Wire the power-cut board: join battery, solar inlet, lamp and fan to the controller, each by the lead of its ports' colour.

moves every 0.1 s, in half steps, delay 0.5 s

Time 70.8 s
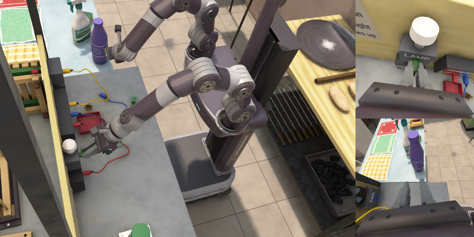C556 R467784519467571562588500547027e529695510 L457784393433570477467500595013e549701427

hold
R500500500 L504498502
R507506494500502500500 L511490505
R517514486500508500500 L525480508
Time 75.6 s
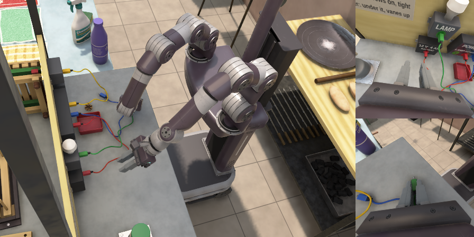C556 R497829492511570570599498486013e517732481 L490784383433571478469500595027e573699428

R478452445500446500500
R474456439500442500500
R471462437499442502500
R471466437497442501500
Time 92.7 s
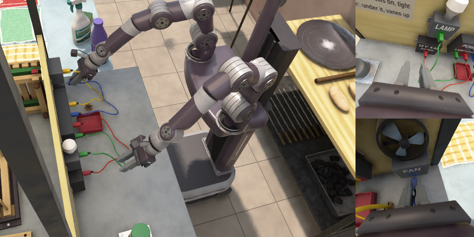C556 R428816497439577479468501595013e515728521 L490784384433571478469500595027e573699428

R491496496
hold
R488496497
R479496493
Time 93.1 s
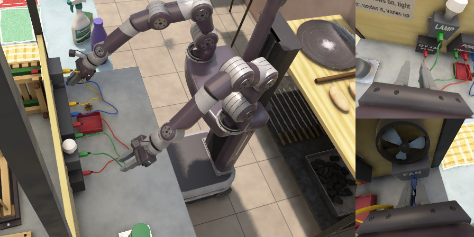C556 R426816496439576479468501595013e513728521 L491784384433571478469500595027e573699428

R467496490498500506500
R469498491
R474496491
hold
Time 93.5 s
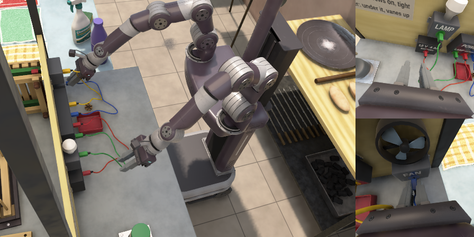C556 R426816496439576479468501595013e513729521 L490784384433571478469500595027e573699428

R472496490
hold
hold
hold
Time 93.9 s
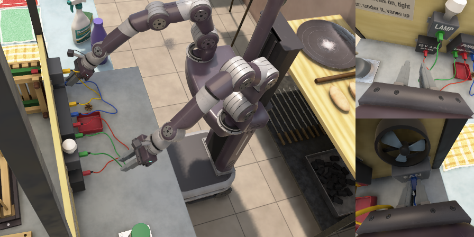C556 R424816496439576478467502595013e511729521 L491783384433571478469500595027e573699428

R475498492
R488498497500500504500
R504498502502500501500
R506498501
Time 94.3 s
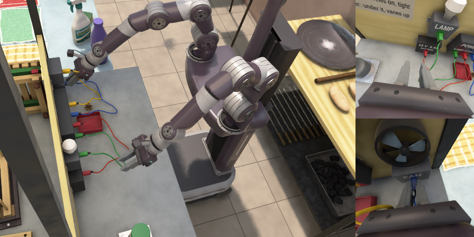C556 R424816496440577478467501595013e510729520 L491783384433571478469500595027e573699428

hold
hold
hold
R506498501498500499514
hold
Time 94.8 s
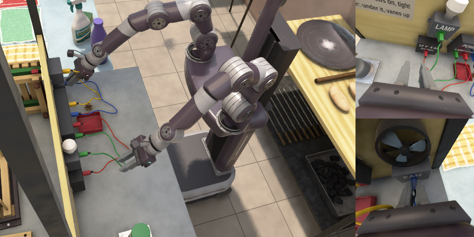C556 R424816496439577479467501595013e512728521 L490784384433571478468500595027e573699428

R504496502500500500500
hold
hold
R509492504
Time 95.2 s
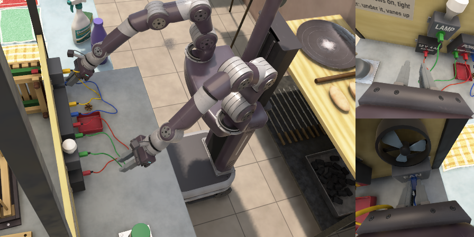C556 R424816496439576479468500595013e512728521 L490784384433571478468500595027e573699428

R520480509
R536464518500502500500
R546450529501504498500
R547446547502510496500
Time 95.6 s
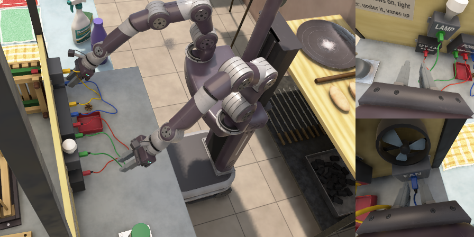C556 R425816496439577478468501595027e512728521 L490784384433571478469500595027e573699428

R544446565502518496500
R544448574502526496500
R547446577502532496500
R547450573500536500500
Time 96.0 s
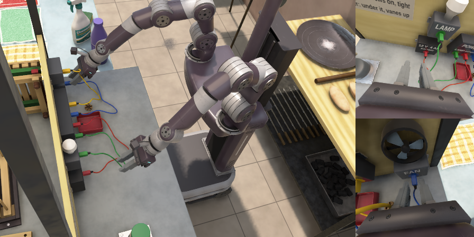C556 R429812498439577479468501595027e517724522 L490784384433571478469500595027e573699428

R542460564498538504500
R528474545500528504500
R517486527501516503500
R508496512e496488500
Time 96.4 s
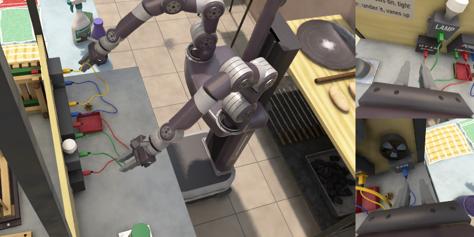C556 R437802508439578485477501597027e525709526 L490784384433571478469500595027e573699428

hold
hold
hold
hold
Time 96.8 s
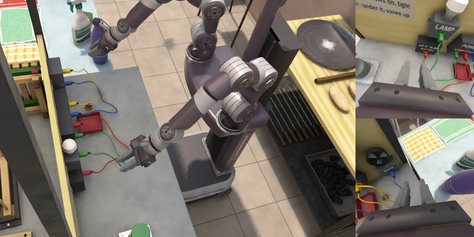C556 R447792523436576502504501600027e530696528 L490784384433571478469500595027e573699428

hold
R503498499
hold
hold
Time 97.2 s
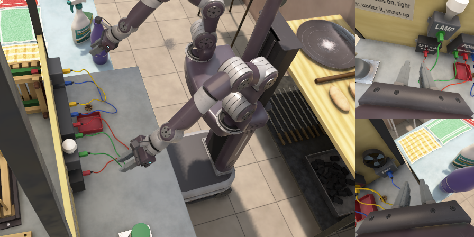C556 R447792524436576504507501600027e530695528 L490784384433571478469500595027e573699428

hold
hold
hold
hold
hold
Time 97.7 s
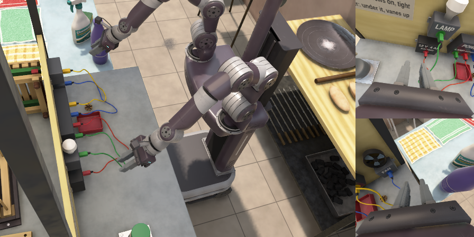C556 R448792524436576504507501600027e530694528 L490784384433571478469500595027e573699428

hold
hold
hold
hold
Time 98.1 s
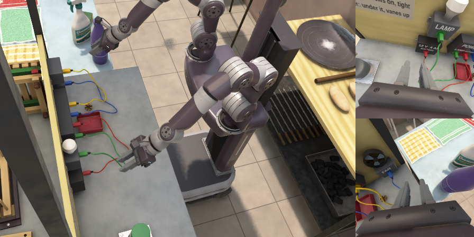C556 R448792524436576504507501600027e530694528 L490784384433571478469500595027e573699428

hold
hold
hold
hold
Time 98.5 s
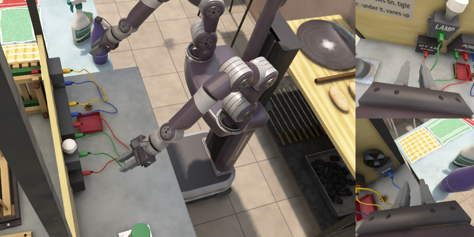C556 R448792524436576504507501600027e530694528 L490784384433571478469500595027e573699428

done
